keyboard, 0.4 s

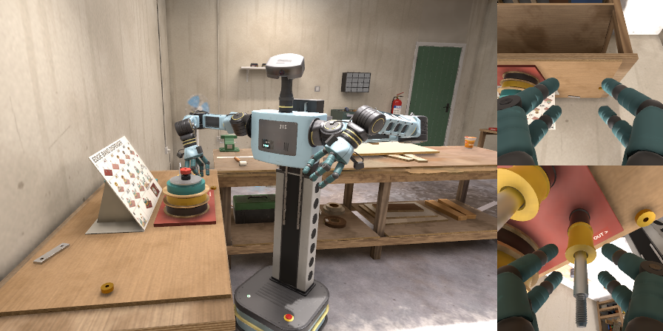R -210 386 1264, 31 93 -17, 49 0 87, 47, tips 19 -32 131, 19 31 131, -19 30 131, -19 -30 131. L 195 253 828, -66 75 -8, 12 0 -99, 46, tips 19 31 131, 19 -31 131, -19 -31 131, -19 31 131. Base. Camera 1322, 0 26 97, 100 -2 0

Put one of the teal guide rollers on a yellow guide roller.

R> r21 x1 L> x1
